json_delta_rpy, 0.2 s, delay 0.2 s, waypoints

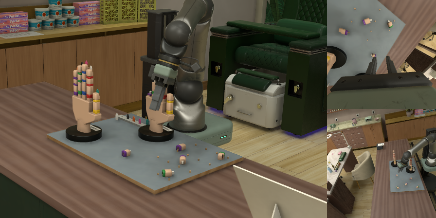R 363 -486 188, -3 -35 -94, 52 -80 28, 27. Base. Camera 1485 -1541 670, -68 66 -30, 69 72 3

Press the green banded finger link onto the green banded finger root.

{"arm": {"position": {"x": 82.5, "y": -29.6, "z": -54.5}, "rotation": {"roll": -8.6, "pitch": 21.6, "yaw": 9.0}}, "base": {"forward": 0.3, "left": 0.0, "turn_left": 0.0}}
